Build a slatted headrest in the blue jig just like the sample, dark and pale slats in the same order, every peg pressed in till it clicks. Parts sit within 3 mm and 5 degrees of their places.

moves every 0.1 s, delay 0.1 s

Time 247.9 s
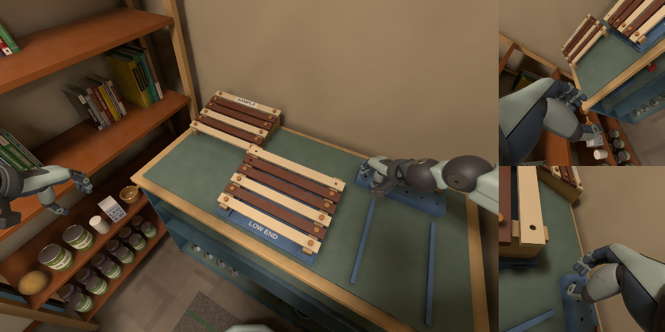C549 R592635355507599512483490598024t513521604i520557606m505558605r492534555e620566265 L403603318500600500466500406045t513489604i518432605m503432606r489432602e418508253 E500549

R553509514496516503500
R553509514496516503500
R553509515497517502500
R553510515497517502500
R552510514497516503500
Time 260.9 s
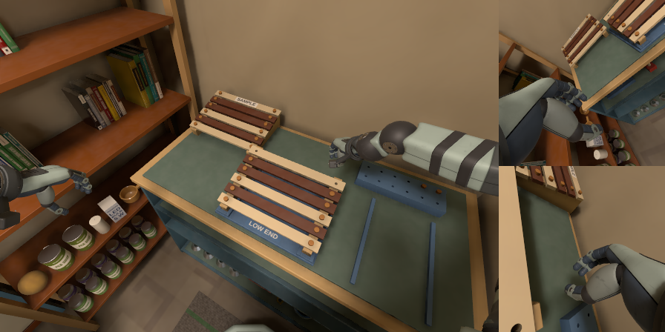C549 R572634372509599508490493599024t512521604i520557606m506558605r492534556e601560289 L403603318500600500466500406045t513489604i518432605m503432606r489432602e419508252 E500549

R556508492499509502500
R555508492499509502500
R555508492498509501500e513511487
R554507493498509502500
R554507493498509502500
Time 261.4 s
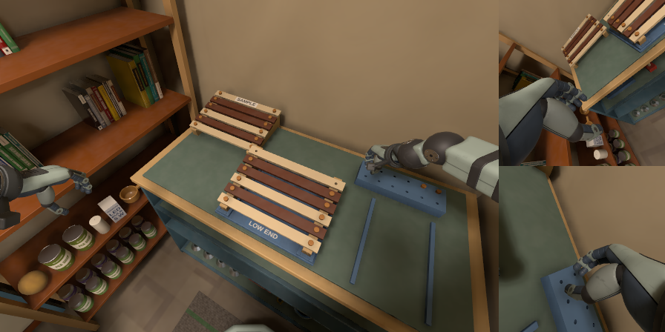C549 R601638369507600504506496600024t512521604i520557606m506558605r492534556e610564280 L403603318500600500466500406045t513489604i518432605m503432606r489432602e419508252 E500549

R555507493499509502500
R555506492499510502500
R554505492499509501500
R553504493499509501500
R552505492498509502500
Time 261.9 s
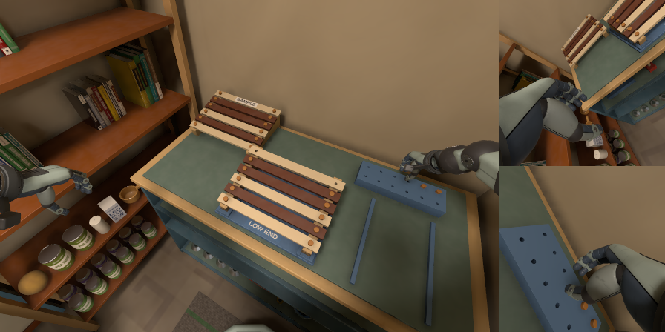C549 R629642366503600501523499597024t512521604i520557606m506558605r492534556e613567277 L403603318500600500466500406045t513489604i518432605m503432606r489432602e418508253 E500549

R549507493498508502500
R536513495499506501500
R520520496500504500500
R509523497
R502520499
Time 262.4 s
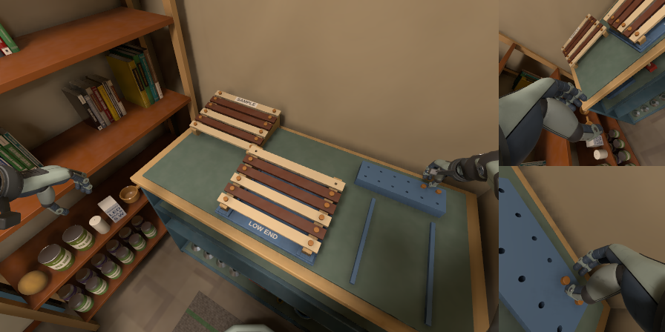C549 R648650363500600498533502594024t512521604i520557606m506558605r492534556e610574282 L403603318500600500466500406045t513489604i518432605m503432606r489432602e418508252 E500549

R499512499
hold
hold
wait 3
R498498499
R497498499
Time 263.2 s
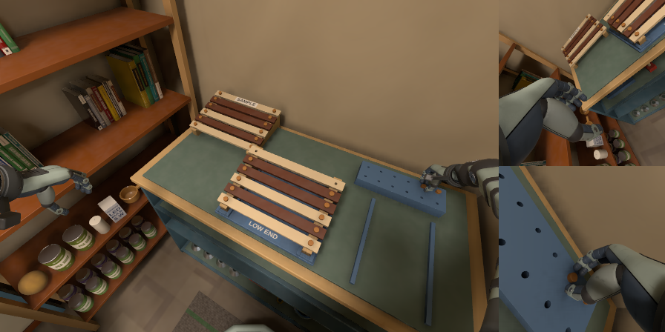C549 R649654363501600498534502594024t512521604i520557606m506558605r492534556e608579284 L403603318500600500466500406045t513489604i518432605m503432606r489432602e418508252 E500549

hold
hold
hold
R500500499t500503500i500495500m500496500
R500502498500500501500t500504500i500494500m500495500
Rt500504500i500494500m500495500
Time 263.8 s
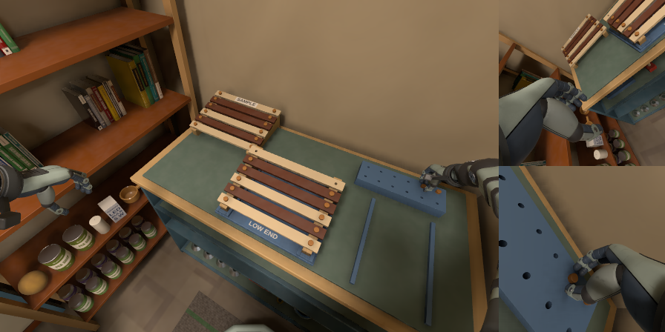C549 R648654363501600498534502594023t512521604i520557606m506557605r492534556e608578284 L403603318500600500466500406045t513489604i518432605m503432606r489432602e418508252 E500549

Rt500504501i500493500m500494500
Rt500504500i500493499m500494499
Rt500505500i500493499m500494500
Ri500497500m500497500
Rt500506498i499497499m499498499r500500499
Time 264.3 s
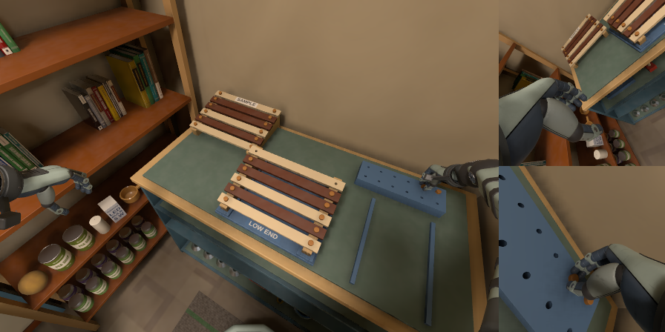C549 R649654363500600498534502594009t513526605i521548606m506549605r492534556e608579284 L403603318500600500466500406045t513489604i518432605m503432606r489432602e418508253 E500549

Rt501511497i498495498m499496498r500500497
Rt502514495i498493497m499494496
Rt502513496m500494497
Ri498491497m500493497r500500498
R499496498r500500498
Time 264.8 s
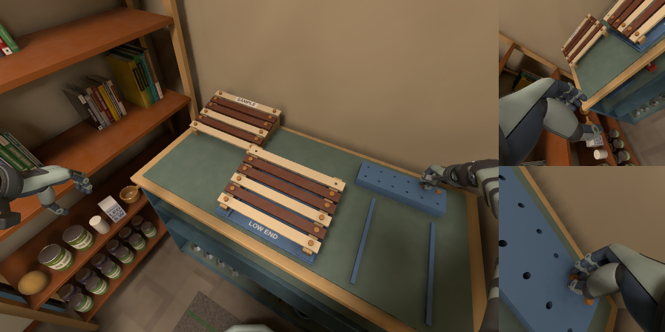C549 R648654363500600498533502594007t513529604i520548606m505548605r492534553e608579284 L403603318500600500466500406045t513489604i518432605m503432606r489432602e419508253 E500549

R499491498t501513496r500500498
R499483499
R499476498r500500498
R499471498
R497469499
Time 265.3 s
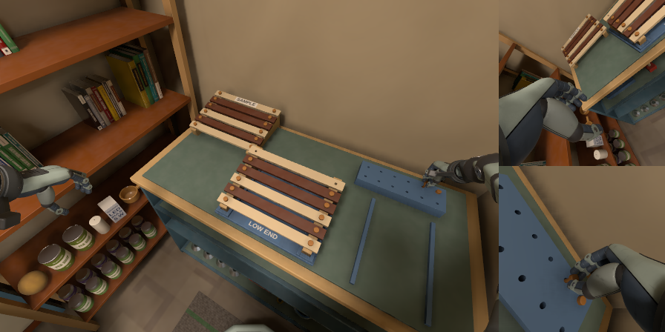C549 R648649363500600498533502594007t512528605i520547606m505548605r492534550e609575282 L403603318500600500466500406045t513489604i518432605m503432606r489432602e418508252 E500549

R483471502500497499500i498492497r500501498e505483492
R468477503501495499500e507485489
R454483505501492498500e506487490
R447488506501491498500
R443491507502490498500r500501499
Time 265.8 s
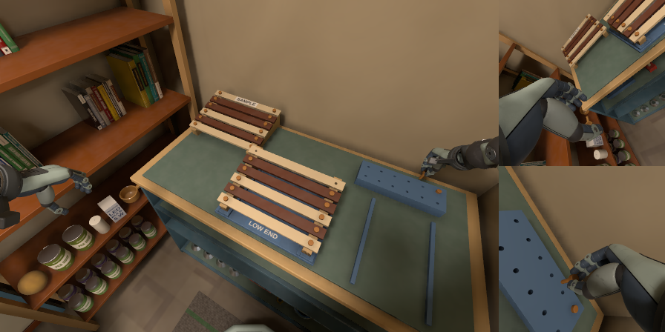C549 R637636365501600499527500596007t512528605i520547606m505548605r492535548e613566277 L403602318499600500466500406045t513489604i518432605m503432606r489432602e419507252 E500549

R443492507502491498500
R442492508502490498500
R444493507501490498500
R443492507501490498500
R444493507501491498500e488496514
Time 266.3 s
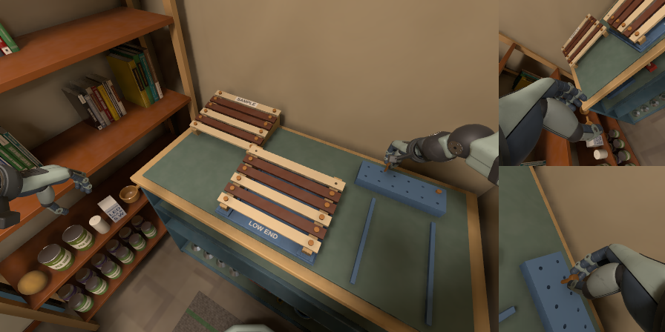C549 R608632369506600503509497599007t512528605i520547606m505548605r492536547e611561278 L403602318500600500466500406045t513489604i518432605m503432606r489432602e419508252 E500549

R443492507502491498500
R444493506502490498500
R444492507502490498500
R443492507502490498500
R443492507502490498500
